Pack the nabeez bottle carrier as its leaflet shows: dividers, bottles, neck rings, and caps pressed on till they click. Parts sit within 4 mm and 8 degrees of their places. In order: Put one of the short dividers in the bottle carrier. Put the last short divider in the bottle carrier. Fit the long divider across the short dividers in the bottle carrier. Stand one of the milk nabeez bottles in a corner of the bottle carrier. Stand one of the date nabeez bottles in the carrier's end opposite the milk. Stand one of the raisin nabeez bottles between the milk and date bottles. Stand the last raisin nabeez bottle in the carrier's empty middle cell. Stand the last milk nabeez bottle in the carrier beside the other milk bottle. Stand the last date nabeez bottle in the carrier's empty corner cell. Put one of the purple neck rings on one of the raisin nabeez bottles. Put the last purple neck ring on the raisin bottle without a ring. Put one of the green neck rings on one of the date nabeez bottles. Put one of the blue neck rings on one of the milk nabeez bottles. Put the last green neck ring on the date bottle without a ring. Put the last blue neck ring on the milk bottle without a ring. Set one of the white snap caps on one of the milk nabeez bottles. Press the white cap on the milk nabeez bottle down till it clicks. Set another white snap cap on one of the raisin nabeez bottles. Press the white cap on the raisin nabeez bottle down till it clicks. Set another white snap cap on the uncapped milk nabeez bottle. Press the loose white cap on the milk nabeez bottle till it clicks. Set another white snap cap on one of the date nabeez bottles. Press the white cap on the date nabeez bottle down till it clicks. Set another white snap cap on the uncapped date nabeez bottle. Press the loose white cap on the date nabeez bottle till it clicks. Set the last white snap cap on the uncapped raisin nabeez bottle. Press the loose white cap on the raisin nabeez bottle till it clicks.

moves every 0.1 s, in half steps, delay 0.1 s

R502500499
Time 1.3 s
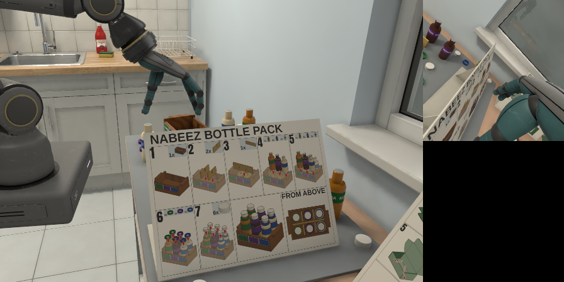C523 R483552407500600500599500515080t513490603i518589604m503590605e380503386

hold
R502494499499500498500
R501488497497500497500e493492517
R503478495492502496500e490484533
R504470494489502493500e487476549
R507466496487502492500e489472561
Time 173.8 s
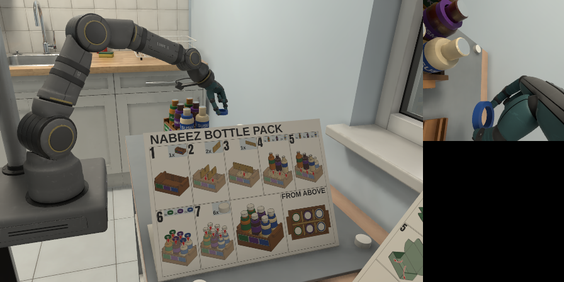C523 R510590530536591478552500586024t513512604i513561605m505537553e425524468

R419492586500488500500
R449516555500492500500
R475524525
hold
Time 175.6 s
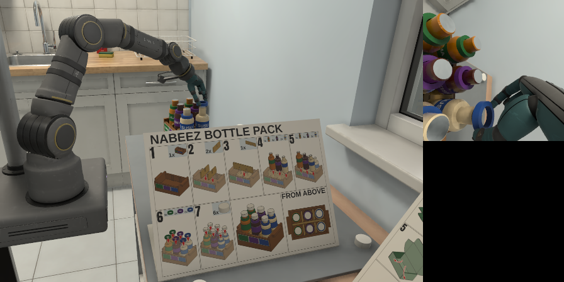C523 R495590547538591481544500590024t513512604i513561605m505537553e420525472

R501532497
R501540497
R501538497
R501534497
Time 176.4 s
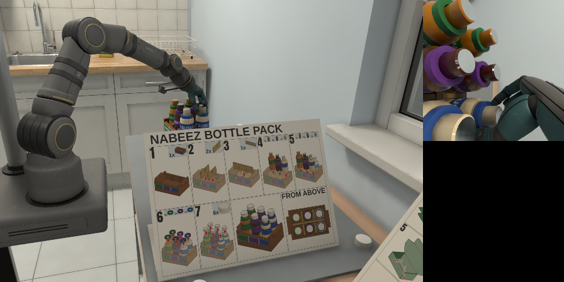C523 R496599547538591482544500590024t513512604i513561605m505537553e421527475

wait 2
Rt500505500i501495500
Rt501500500i500499500
Rt500499500i500501500
Rt500499500i500502500
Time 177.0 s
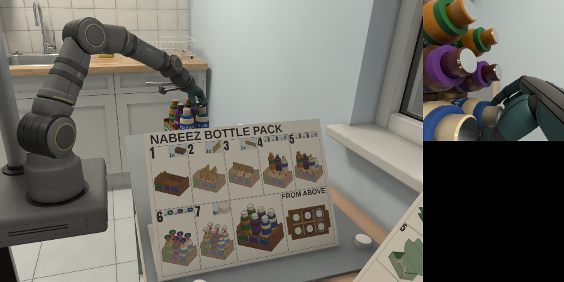C523 R496599547538591482544500590026t513511605i513562606m505537553e421527475

Rt500498500i500502500
Rt500497500i500503500
Rt500492500i500509500m500499503
Ri500511500m500500505
Rt500495500m500500506
Rm500500505
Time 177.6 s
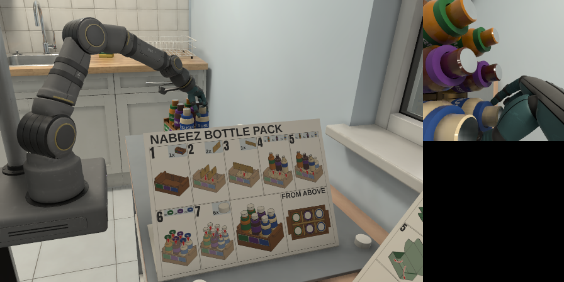C523 R496599547538591482544500590036t513505605i513571606m505537555e421527475

Rm500500505
hold
R499490498
R500472500m500500502e491494497
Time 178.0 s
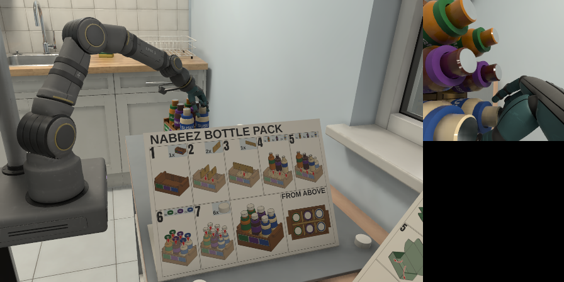C523 R496599547538591482544500590041t513503605i513575606m505537561e421527475

R500464500
R502468499
hold
hold
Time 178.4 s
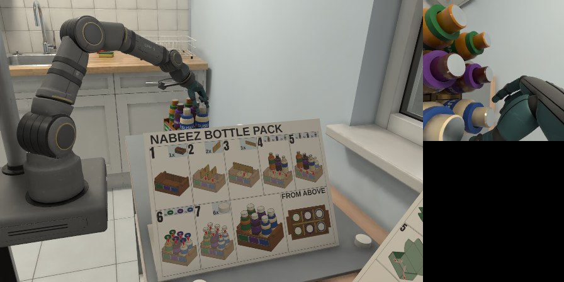C523 R495595547538591482544500590041t513503605i513575606m505537563e420527475

R501498497m500500499
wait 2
Rt500499500i500503500m500500503
Rt500495500i502507500m499501517
Rt500490500i504510500m498518536
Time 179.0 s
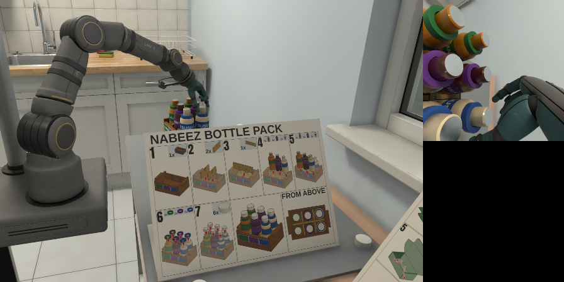C523 R496595547538591482544500590042t513502605i513577606m505536564e420526474

Rt500488499i504509499m498546539
Ri503507499m499546527
Rm500535509
Ri501504499m500519500
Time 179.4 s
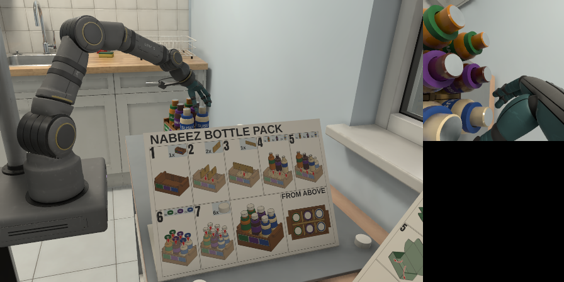C523 R496595547538591482544500590078t513491604i517586605m503577606e420526474

hold
hold
hold
R506490481501508502500t500507501i500497501m500496500
R516486461504518505500t500513501i500491501m500490500
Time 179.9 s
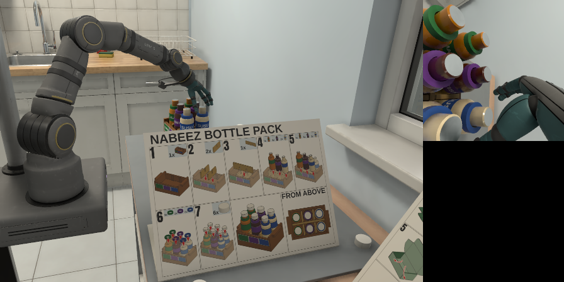C523 R496595547538591482544500590080t513490603i518589604m503589605e420526474

R532498420508534510500t500515501i500488501m500488500
R546520386511550513500t500511500i500488500m500488500
R556542359512562517500t500505500i500495500m500495500
R558554346515568518500t500503500i500496500m500495500
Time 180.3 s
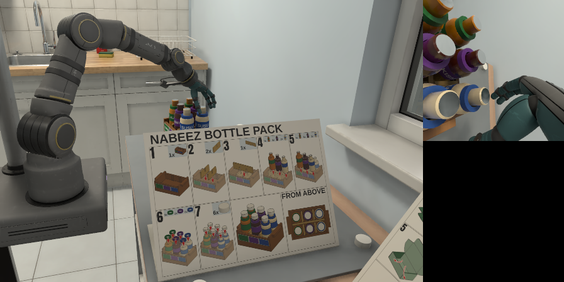C523 R499594538531593480557499582061t513504605i518577605m503578605e420524471

R561558341518570517500t500504500m500499500
R560560339520570515500t500509500i500495500m500498500
R560562339521570512500t500501500i500501500
R560562339521570512500t500498500i500499500m500498500
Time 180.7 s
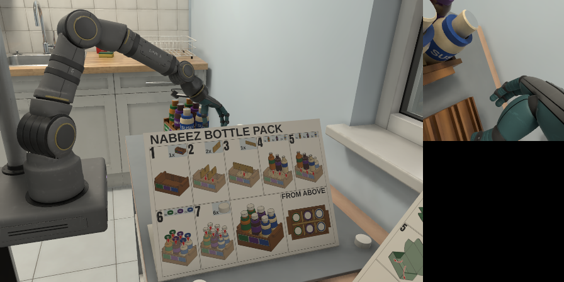C523 R507603514515597480583499556052t513509605i518573605m503574605e421523468

R560562339522570510500
R560562339523570507500
R556564344523568505500
R551566355522564501500
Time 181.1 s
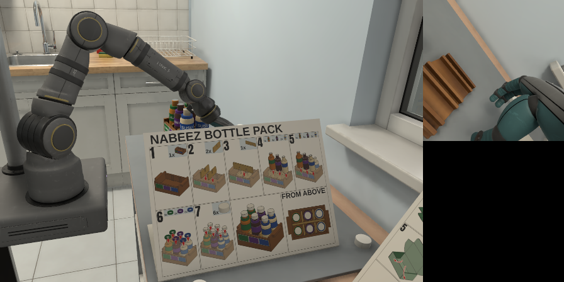C523 R515612492504599487597500526052t513508605i518573605m503573605e427524467

R539562388517550501500
R527554423512534498500
R514538460
hold
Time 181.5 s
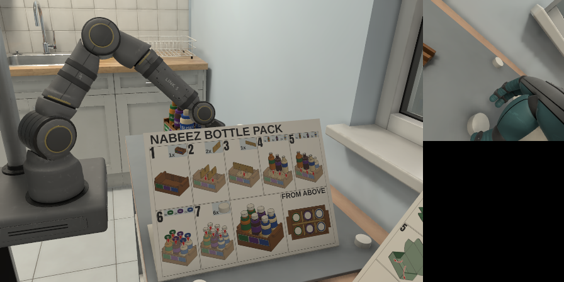C523 R523623470500600499600500492053t513507605i518572605m503572605e435528466

hold
hold
hold
hold
hold
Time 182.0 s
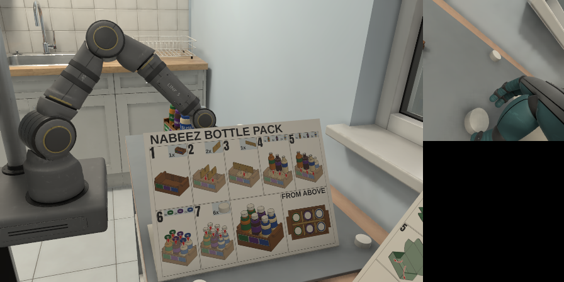C523 R524626468500600500599500489053t513507605i518572605m503572605e437529466

R500500500
R501500502
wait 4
R500510500t500505500i500495500m500495500
R500520500501500502500
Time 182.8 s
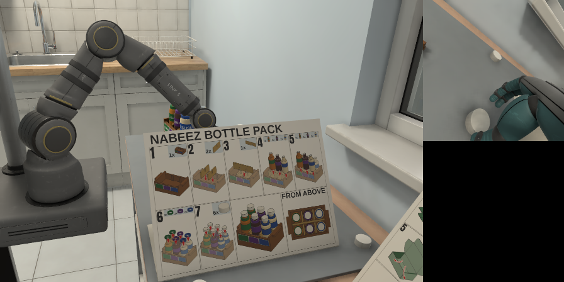C523 R524626468500600500599500489053t513507605i518572605m503572605e437529466

R500528500m500495500
R500528500t500504500i500495500m500495500
Rt500504500i500495500m500495500
Ri500495500m500495500
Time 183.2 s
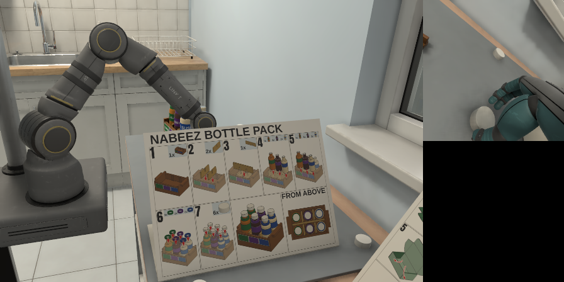C523 R523629468500600500599500489043t513512605i517567605m503567605e438531467

Rt500504500i500495500m500495500
Rt500504500i500494500m500495500
Rt500504500i500495500m500495500
Rt500504500i500494500m500495500
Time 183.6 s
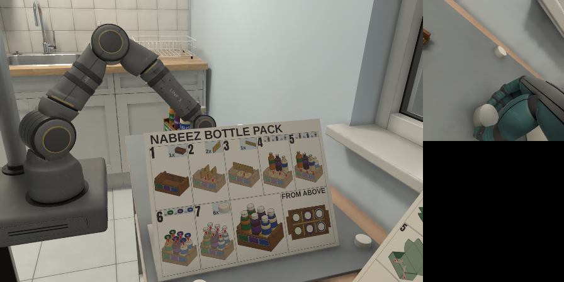C523 R523631468500600500599500489032t513516605i517561605m504561605e439531467

Rt500503500i500497500m500499500
Rt500511498i500494498m500498499
Rt501518496i500490497m500496498
R500498500t501520495i500488497m500495498
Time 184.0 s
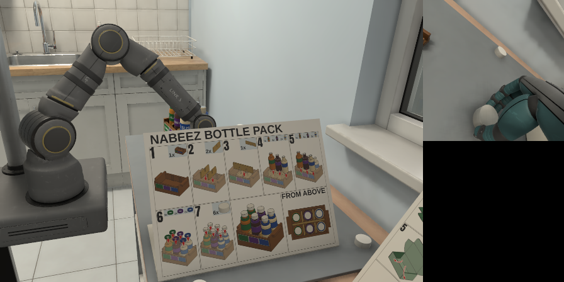C523 R523630468500600500599500489029t513517605i518558605m503559605e439531467

R497480509500496500500t502520495i499487497m500493498
R492458526500490500500i499487496m500492498
R478434560500478500500
R466422594500468500500
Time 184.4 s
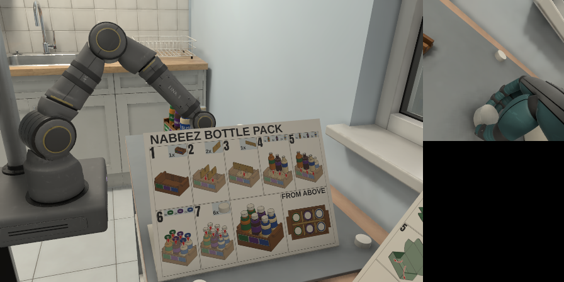C523 R523627471500600500600500492027t513518605i518558605m503558605e438530467

R454416623500458500500
R451416637500452500500
R448416642500448500500
R447416644500448500500
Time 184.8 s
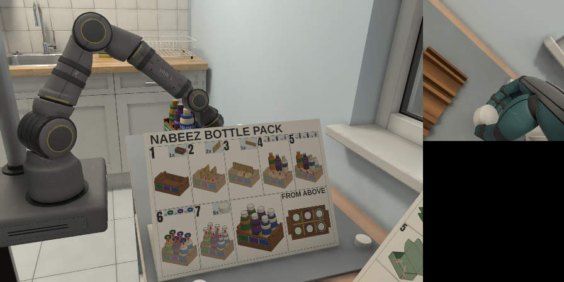C523 R516614489500600500599500513027t513518605i518557605m503558605e429524465

R447414644500448500500
R447414644501448502500
R447414644501448502500
R447416644501448502500
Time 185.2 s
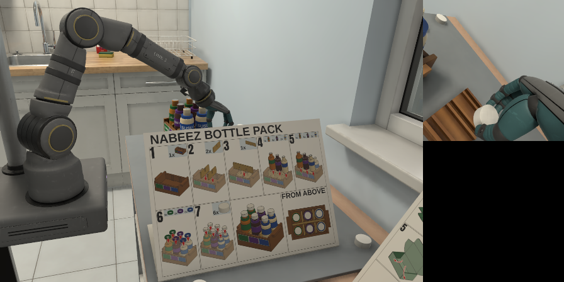C523 R508601512500600499591500540027t513518605i518557605m503558605e424521462

R449418644500450500500
R449424639500450500500
R454440623503456501500
R463460603503462501500
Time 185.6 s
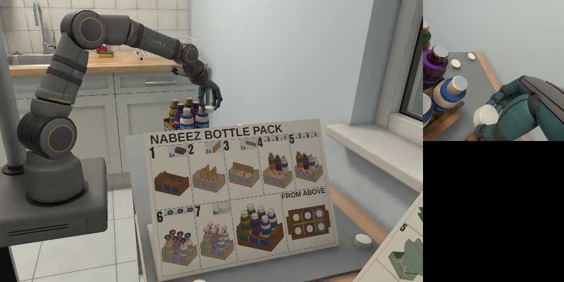C523 R500589534500600499577501564027t513518605i518557605m503558605e425522464

R473490572503474501500
R484514547502482499500
R491522524
hold
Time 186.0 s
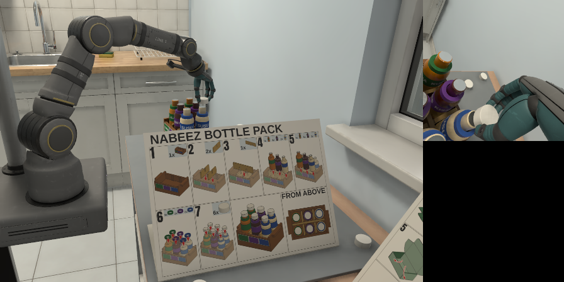C523 R496587546500600499567501574027t513518605i518557605m503558605e427525469

hold
hold
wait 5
R501498497
Rt501520495m501493498
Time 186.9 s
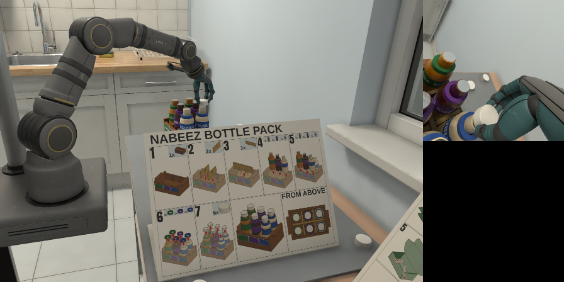C523 R495588547500600500566500575027t513518605i518557605m503558605e428526469

hold
hold
R501504497
R499510498
R499518498
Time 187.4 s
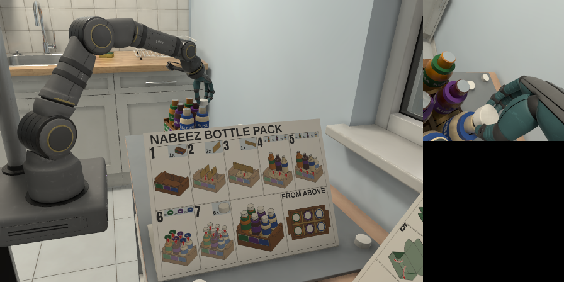C523 R495588547500600500566500575027t513518605i518557605m503558605e428526469

R499522498
R501524497
R501522497
R501518497
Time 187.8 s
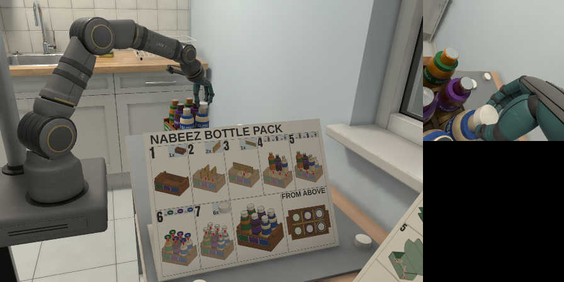C523 R495591547500600500566500575027t513518605i518557605m503558605e428526470

R501512497
hold
hold
hold
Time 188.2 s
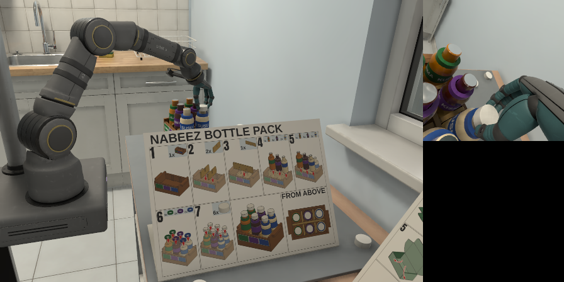C523 R495594547500600500566500575027t513518605i518557605m503558605e428527470

Rt500510498i500494499m500496499
Rt500501500i500500501m500499500
Rt500499500i500501500m500501500
Rt500499500i500501500m500502500
Rt500498500i500502499m500503500
Rt500498500i500503500m500503500
Rt500494500i500508500m500507500
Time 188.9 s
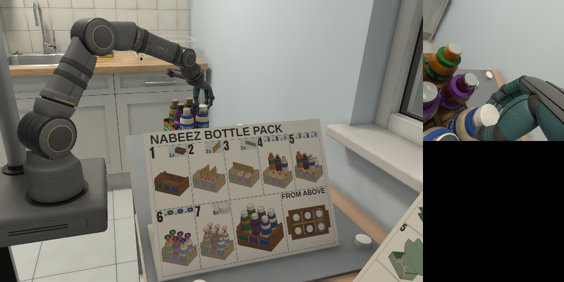C523 R495594547500600500566500575033t513515605i518560605m503561605e428527470

Rt500496500i500507500
Rt500498500i500504500m500504500
hold
R502490499
R502474499
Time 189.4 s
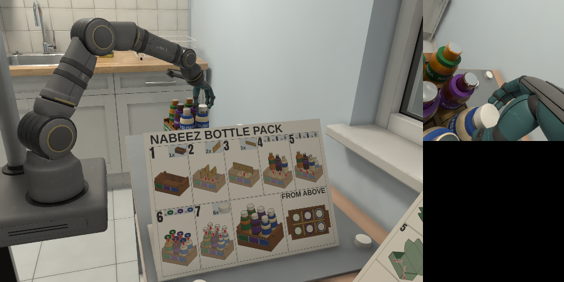C523 R495594547500600500566500575042t513511605i518566605m503567605e428527470

R499464498
R498464494501500502500
R497474492
hold
